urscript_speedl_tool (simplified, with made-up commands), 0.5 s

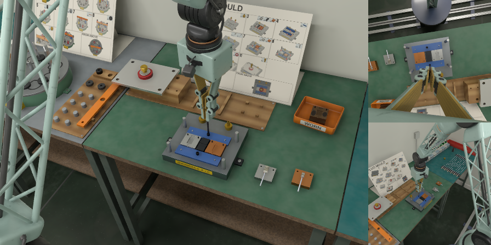R 1 758 774, 0 100 0, -74 0 67, 3. Base. Camera 1672, -7 72 70, 100 9 0

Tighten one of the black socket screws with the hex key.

speedl(in_tool([0.002, 0.007, 0.000, 0.01, 0.01, -1.55]), a=5)
rq_move(255)
set_base([0.000, 0.000, 0.000])
